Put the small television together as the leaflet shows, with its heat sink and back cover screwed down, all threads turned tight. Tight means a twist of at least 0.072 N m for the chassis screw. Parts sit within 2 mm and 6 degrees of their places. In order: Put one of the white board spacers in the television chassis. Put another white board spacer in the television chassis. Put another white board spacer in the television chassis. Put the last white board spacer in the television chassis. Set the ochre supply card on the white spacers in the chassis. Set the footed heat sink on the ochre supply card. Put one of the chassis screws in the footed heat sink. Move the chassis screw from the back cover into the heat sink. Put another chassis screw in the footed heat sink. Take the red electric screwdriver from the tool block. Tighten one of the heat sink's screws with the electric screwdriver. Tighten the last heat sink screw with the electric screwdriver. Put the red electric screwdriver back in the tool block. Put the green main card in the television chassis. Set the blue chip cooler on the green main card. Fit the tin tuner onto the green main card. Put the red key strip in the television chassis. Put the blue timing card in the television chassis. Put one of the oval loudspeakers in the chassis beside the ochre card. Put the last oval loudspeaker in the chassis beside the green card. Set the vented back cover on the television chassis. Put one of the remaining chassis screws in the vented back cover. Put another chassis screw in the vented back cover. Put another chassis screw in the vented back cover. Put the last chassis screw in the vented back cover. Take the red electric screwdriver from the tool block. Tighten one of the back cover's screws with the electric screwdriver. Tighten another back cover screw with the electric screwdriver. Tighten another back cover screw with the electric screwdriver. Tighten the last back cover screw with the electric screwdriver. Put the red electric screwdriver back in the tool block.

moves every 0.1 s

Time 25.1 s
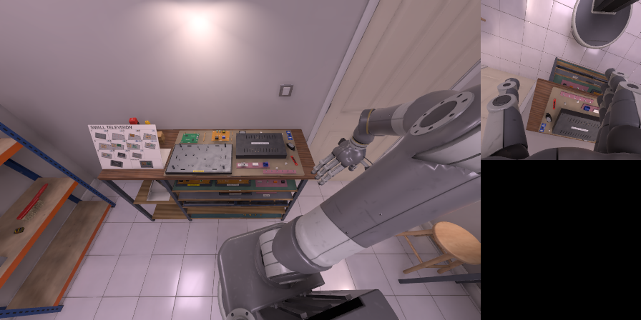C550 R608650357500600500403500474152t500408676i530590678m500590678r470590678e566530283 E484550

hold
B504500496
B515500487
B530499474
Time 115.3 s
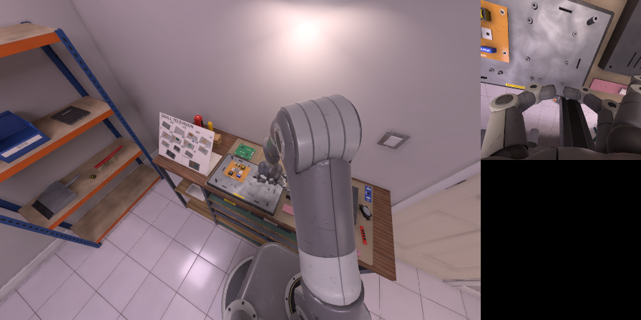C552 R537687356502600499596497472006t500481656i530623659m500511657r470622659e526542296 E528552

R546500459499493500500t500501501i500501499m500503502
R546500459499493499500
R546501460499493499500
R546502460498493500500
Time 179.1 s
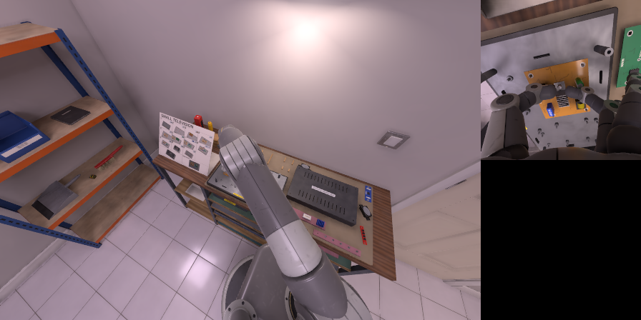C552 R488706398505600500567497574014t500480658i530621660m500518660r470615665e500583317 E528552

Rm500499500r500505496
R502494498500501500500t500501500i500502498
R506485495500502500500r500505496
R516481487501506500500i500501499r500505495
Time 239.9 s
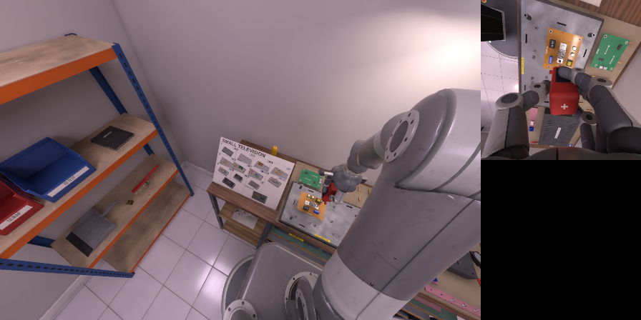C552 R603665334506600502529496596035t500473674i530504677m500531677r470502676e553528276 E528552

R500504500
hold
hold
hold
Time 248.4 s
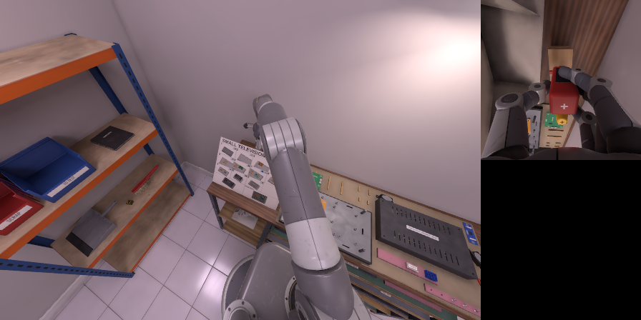C552 R530676416506600501535497594035t500473674i530504677m500531677r470502677e525572323 E528552

R500499499
hold
hold
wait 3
Ri500511502r500511502
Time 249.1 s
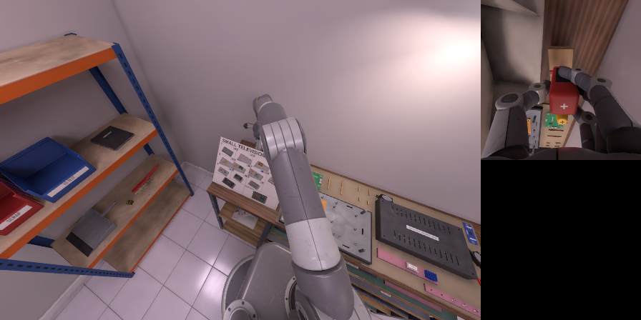C552 R530676416506600501535496594035t500473674i530504677m500531677r470502677e525572322 E528552

Ri500510501r500510501
Rt500523492i500509500m500471489
Rt500520493i500510501m500468489r500510501
Ri500512502m500466488r500512502
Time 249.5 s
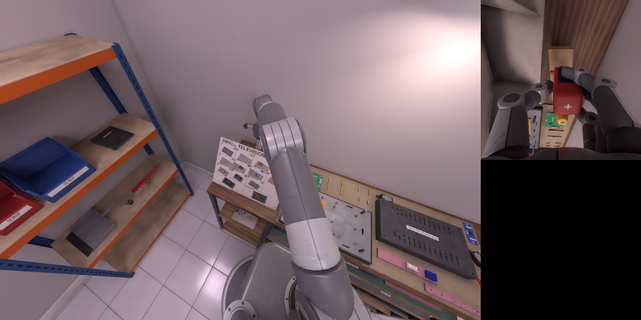C552 R530676416506600501535497594035t500477674i530510676m500536677r470508677e525572323 E528552

Rt500517493i500515504r500514504
Ri500517505r500517505
Ri500517504r500517504
hold
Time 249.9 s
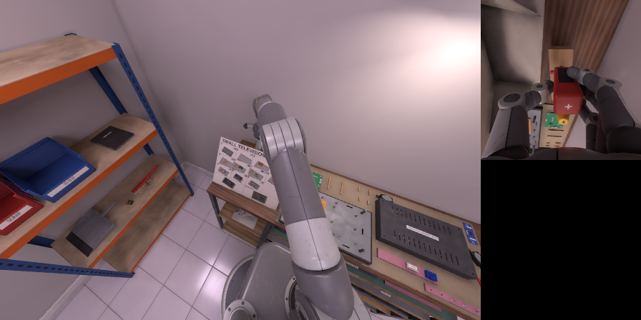C552 R530676416507600501535497594035t500477674i530522680m500536677r470523681e525572323 E528552

Ri500513501r500512500
Ri500513501r500511500
Ri500513501r500511500
Rt500514495m500478494r500507500
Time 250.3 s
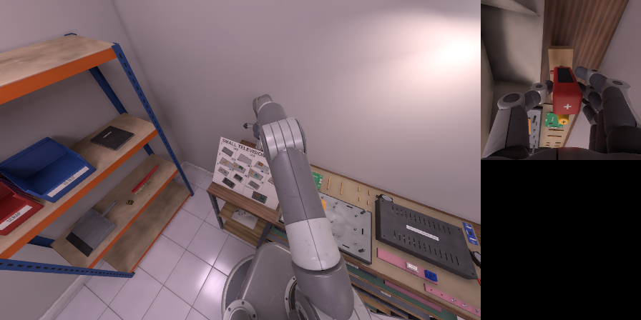C552 R530676416507600501535497594035t500476674i530536681m500535677r470537681e525572323 E528552

Rt500505498i500498500m500491498r500498500
Rt500499500i500493499m500501500r500494500
R500500500t500498500i500494499m500502500r500495500
Rt500497500i500499500m500503500r500499500
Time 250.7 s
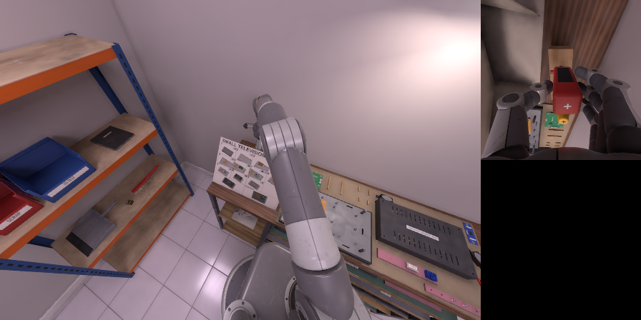C552 R530676416507600501535496594039t500474674i530533680m500537678r470535681e525572323 E528552

Rt500496500i500503500m500504500r500503500
Rt500484501i500511499m500512500r500510498
Rt500484501i500510498r500509497
Ri500506498m500506500r500505497
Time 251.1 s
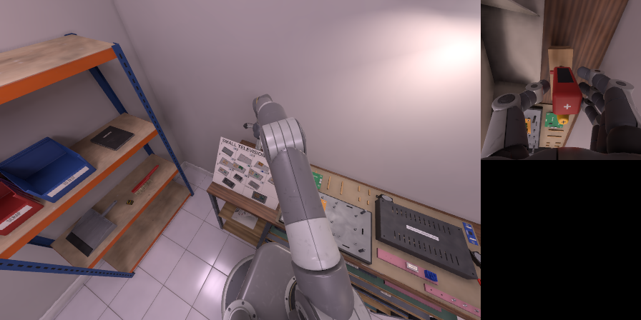C552 R530676416507600501535496594059t500464675i530540680m500546678r470541680e525572323 E528552

Rt500493501m500499501
Rm500495500r500499499
Rm500494501r500499500
Rt500499500m500496500
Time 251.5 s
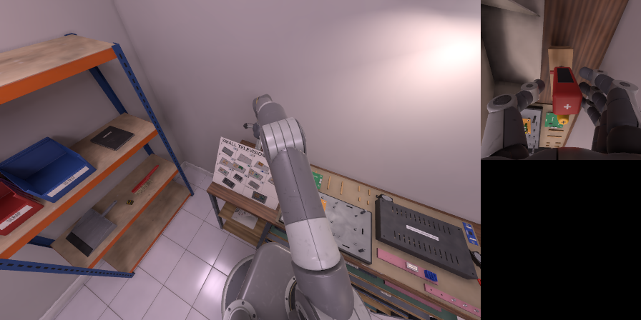C552 R530676416507600501535496594064t500457676i530542678m500544678r470542678e525572323 E528552

hold
hold
R501487500t500491500i500508500m500508500r500508500
R501473500t500484500i500515500m500515500r500515500
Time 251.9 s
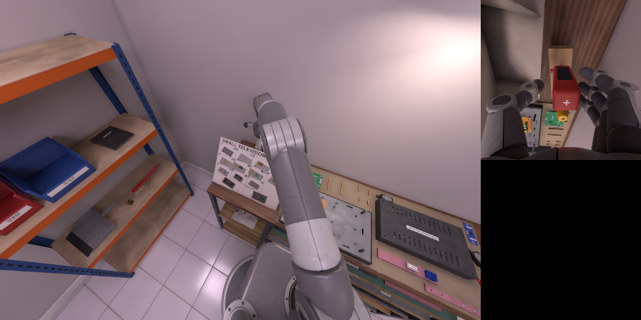C552 R531672416507600501535496594068t500453676i530545679m500545678r470545678e525571322 E528552

R500460500
R503456498t500490500
R522463491
R543474483499501501500
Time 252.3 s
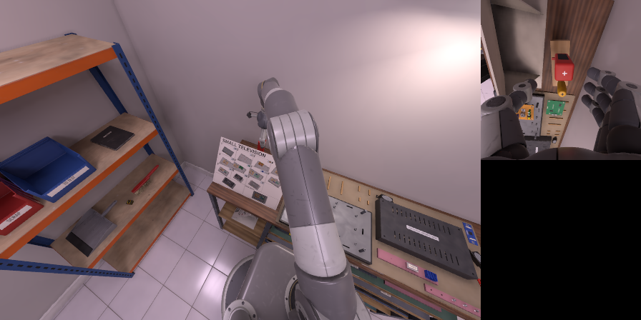C552 R535657414507600502534496594091t500442676i530556678m500556678r470556678e528563317 E528552

R554484479499502501500
R557491478500502501500
R556497478500502501500
R556499478499502501500
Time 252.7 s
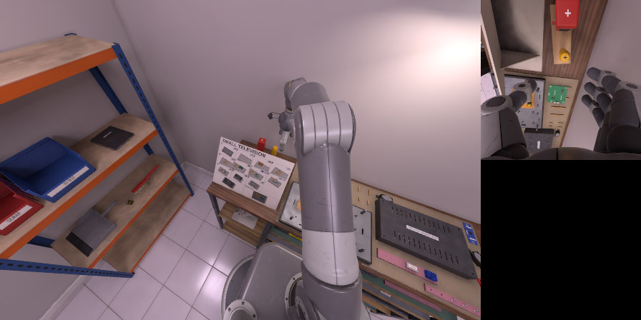C552 R562652404505600502537497593092t500441676i530557678m500557678r470556678e538553311 E528552

R557501478499502501500
R556504479499502501500e520494495
R554512479499502501500
R551522480500503501500
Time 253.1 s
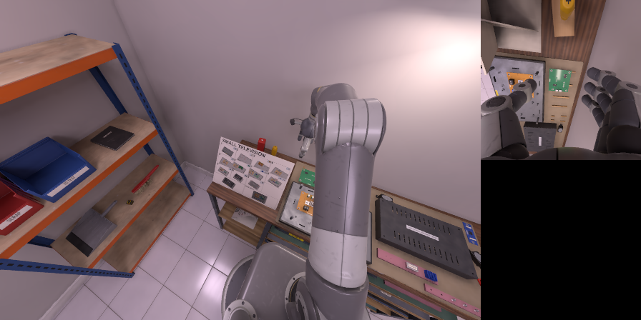C552 R586656394503600501540498591092t500441676i530557678m500557678r470556678e548550309 E528552

R546533482
R539542485500502500500
R530549489500502501500
R524553491500502501500
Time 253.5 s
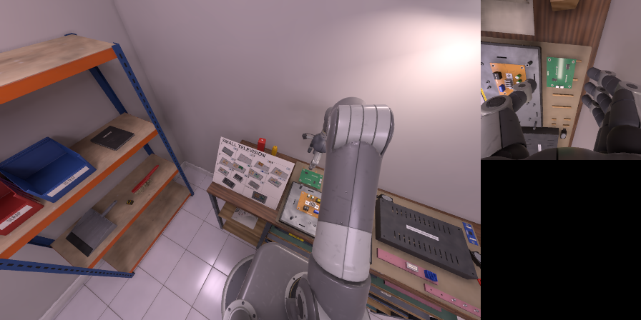C552 R602675388501600500543500590092t500441676i530557678m500557678r470556678e558555313 E528552

R519551492500502500500
R516547493500502500500
R513541495
R511535496501501500500
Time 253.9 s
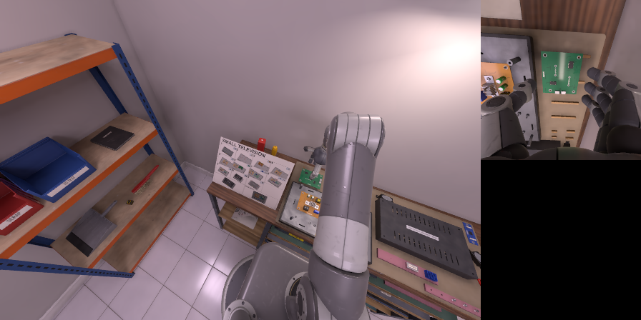C552 R608696385500600500545500589092t500441676i530557678m500557678r470556678e564565319 E528552

R509528497
R506521498
R503511499
R501503499
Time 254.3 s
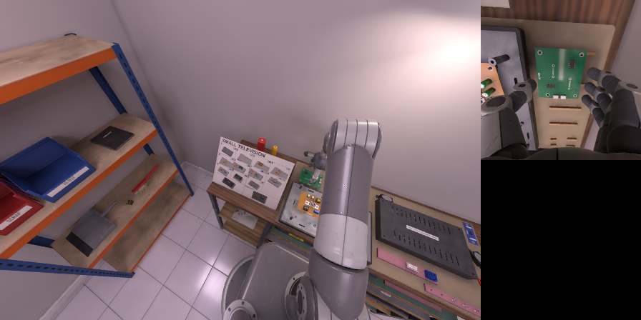C552 R611703384500600500546500589092t500441676i530557678m500557678r470556678e568570322 E528552

hold
hold
hold
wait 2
R500507500
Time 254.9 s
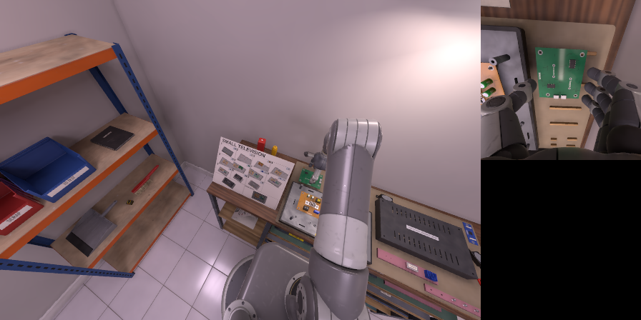C552 R611703384500600500546500589092t500441676i530557678m500557678r470556678e568570322 E528552

R501514500
R501516500
R501514500
R500512500
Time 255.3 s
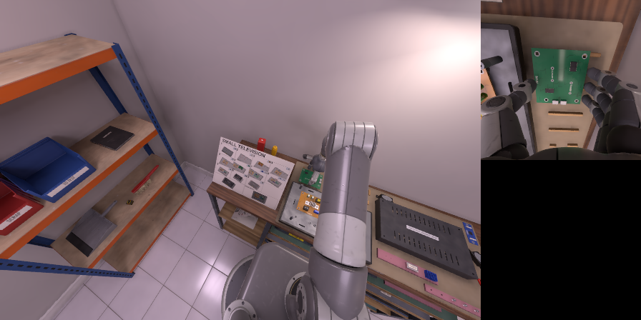C552 R611710384500600500546500589092t500441676i530557678m500557678r470556678e569574324 E528552

R500509500
R500505500
hold
Rr500501500
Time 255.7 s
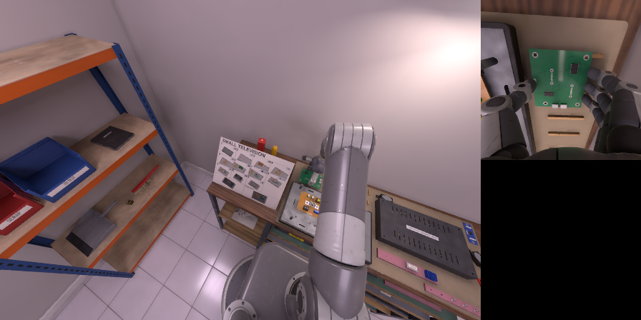C552 R611712384501600500546499589092t500441676i530557678m500557678r470556678e569576324 E528552

hold
Rt500504500i500496500m500496500r500496500
Rt500505500m500495500r500495500
Ri500496500
Rt500505500i500495500m500495500r500495500
Rt500505500m500495500r500495500
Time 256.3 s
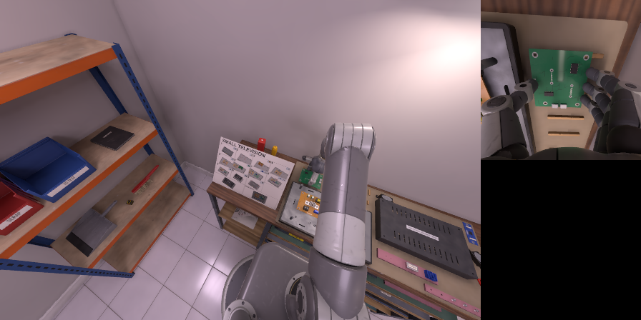C552 R611712384501600500546499589085t500444676i530553678m500553678r470553678e569576324 E528552

Ri500495500m500495500r500495500
Rt500505500i500495500m500495500r500495500
Rt500505500i500495500m500500499r500500501
Rt500501500i500495500m500501500r500501500
Ri500499500m500499500r500499500
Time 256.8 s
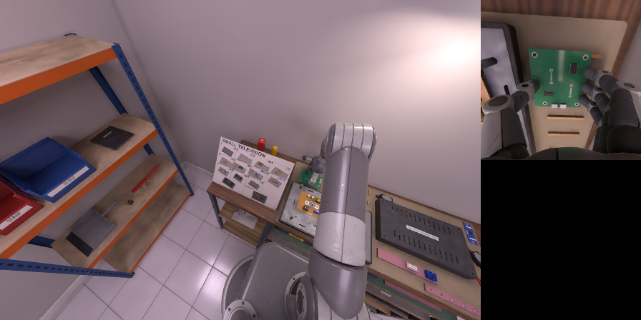C552 R611712384501600501546499589079t500447676i530550678m500550678r470550678e569576324 E528552

Rt500504500i500497500m500497501r500497500
Rt500508500i500495500m500495500r500495500
Rt500511499i500494499m500494499r500494499
Rm500494499
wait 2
R500493499r500494500e496496499
R500484497e495489496
